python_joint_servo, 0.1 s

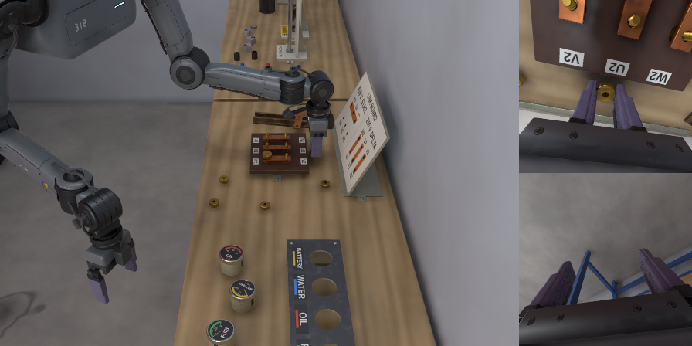R joints -30 -6 9 115 3 -85 -14, 250 -290 833, 0 0 -100, 0 100 0, 94. L joints 11 2 16 77 20 -88 -9, 467 387 834, 0 0 -100, -45 89 0, 27. Torso joints 570. Base. Camera 927 -953 1775, -35 73 -59, 90 43 -1
right.servo_j([-0.516, -0.100, 0.165, 2.009, 0.060, -1.485, -0.253])
right.gripper.move(0.094)
left.servo_j([0.184, 0.037, 0.271, 1.352, 0.344, -1.537, -0.153])
left.gripper.move(0.027)
torso.move(0.570)
base.move(0.000, 0.000, 0.000)

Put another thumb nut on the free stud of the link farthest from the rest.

left.servo_j([0.175, 0.050, 0.211, 1.416, 0.517, -1.600, 0.052])
left.gripper.move(0.000)
